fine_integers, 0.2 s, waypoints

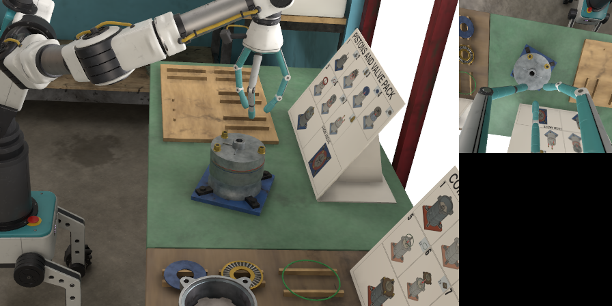R 642 -458 207, 0 -1 -100, 39 92 0, 40, tips 0 -26 199, 22 13 199, -23 13 199. Base. Camera 352 -1747 908, 16 83 -53, 99 -13 9
64221,-45794,20671,6281,30729,-68,3972,0,-2644,19906,2245,1295,19918,-2284,1327,19915,0,0,0

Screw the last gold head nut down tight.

60957,-40696,23617,6311,30773,-45,3959,0,-2568,19903,2224,1306,19911,-2225,1317,19909,4,-19,1
